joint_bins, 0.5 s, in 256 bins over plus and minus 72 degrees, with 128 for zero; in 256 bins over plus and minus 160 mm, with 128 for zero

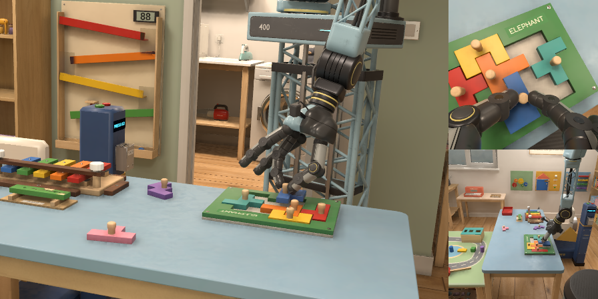R joints -54 58 -11 131 38 -25 107, 490 251 62, 43 -13 -89, -11 -99 9, 11, tips 0 -18 176, 30 109 169, 0 16 178, -30 109 168. Torso joints 675. Camera 1534 885 388, -77 -60 -21, -62 78 6

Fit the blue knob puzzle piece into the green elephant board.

129 130 129 127 128 127 128 0 128 128 128 128 128 128 128 128 128 128 128 128 128
